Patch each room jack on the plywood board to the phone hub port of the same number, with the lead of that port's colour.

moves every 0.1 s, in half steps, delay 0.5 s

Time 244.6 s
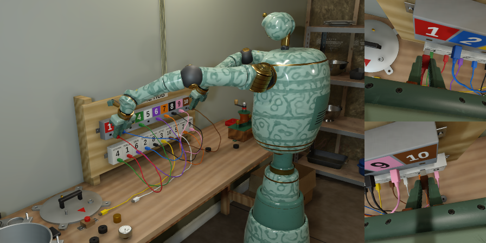C518 R509642724461586533564500577014e589571741 L419643616461586533564500576014e506569582

hold
hold
hold
hold
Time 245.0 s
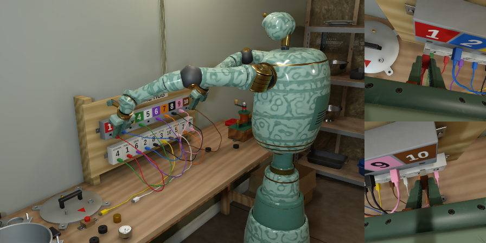C518 R509642724461586534564500577014e589571741 L418643616461586533564500576014e506569582

hold
R503498502
R505500504 L503498502 B500502500
R506500505 L506498505 B500503500
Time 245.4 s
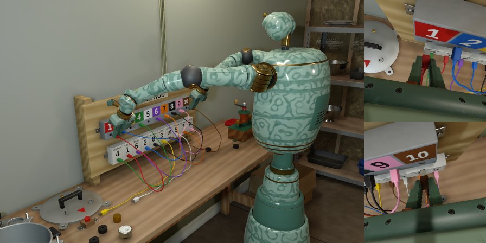C518 R509642724461586534564500577014e589571741 L419643615461586533564500576014e506569582

R506500505 L508500506 B500505500
R508498509 L509500507 B500506500
R510498510 L510498510 B500507500
R513498513 L511498512 B500508500
R514498514 L513500516 B500510500
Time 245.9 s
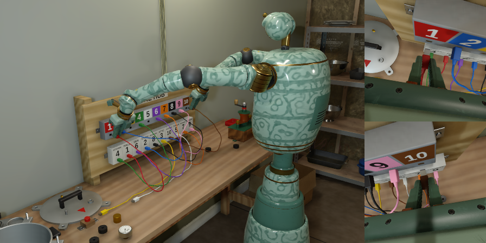C518 R509642725461586533564500577014e589571741 L419643616461586533565500576014e506569582

R515498517 L515498517 B500511500
R515500517 L515500517 B500512500
R518500519 L518498519 B500513500
R518500522 L521498522 B499514500
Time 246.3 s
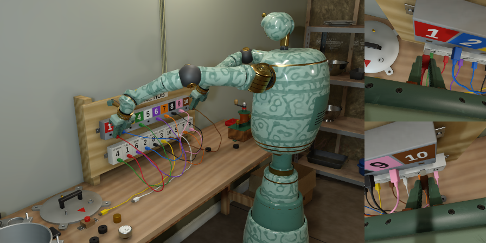C518 R509642725461586533564500577014e589570741 L419643616461586532564501576014e504567579

R521500522e518504525 L521498522 B499515500
R521498522e521500525 L521498522 B500515500
R523498523e520498523 L521500522 B500516500
R520500526 L521498525 B500516500
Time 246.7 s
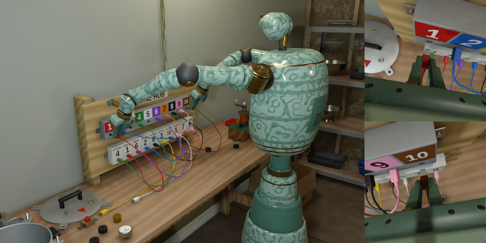C518 R509642725461586534564500577014e588569741 L419644616461586532564500576014e501565574

R523502526 L524500524 B500517500
R521496525 L522496527 B500517500
R523500526 L523500526 B500517500
R523500526 L523500523 B500517500
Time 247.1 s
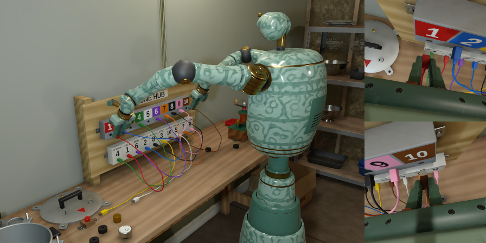C518 R509641724460586533564500577014e588569741 L419643616461586533565500576014e498561570

R523498526 L523498526 B500517500
R521498525 L523498526e500476523 B499517500
R521498525 L523498523e500474526 B499517500
R523500523 L521496522 B500516500
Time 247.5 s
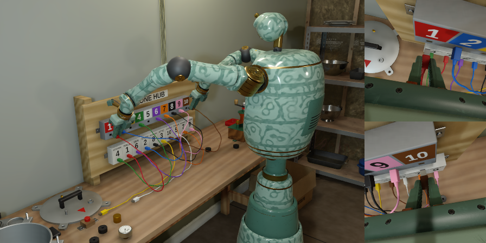C518 R509642724461586534564500577014e588568741 L419644616461586533565500576014e493557567

R521500522 L521498522 B500515500
R520500523 L520500523 B500515500
R518498522 L518498522 B500514500
R516498518 L518498517 B500513500
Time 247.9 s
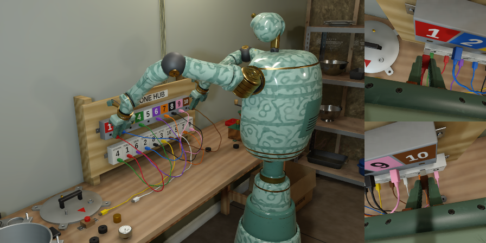C518 R509642724461586533564500577014e588567739 L419643615461586533564500576014e489552565

R516500518 L516498515 B500512500
R516500515 L515498517 B500511500
R514498514 L513500516500498500500 B500509500
R513498513 L513500513 B500508500
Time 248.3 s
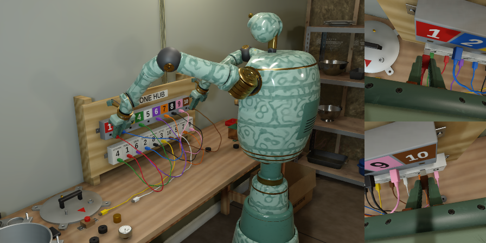C518 R509642724461586533564500577014e589567738 L418643615461586533565500576014e485548566

R511500512 L510498510 B500507500
R508500509 L509498507 B500506500
R505498507 L506500505 B500505500
L505498504
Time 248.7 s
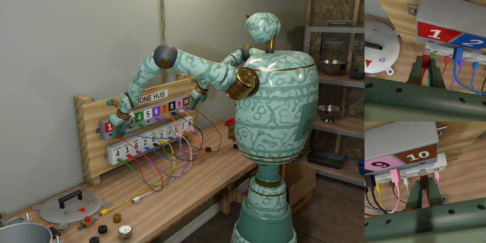C518 R509642724461586534564500577014e589566736 L418643615461586532564500577014e482545567

R503498502 L503498502 B500502500
hold
hold
R500500497
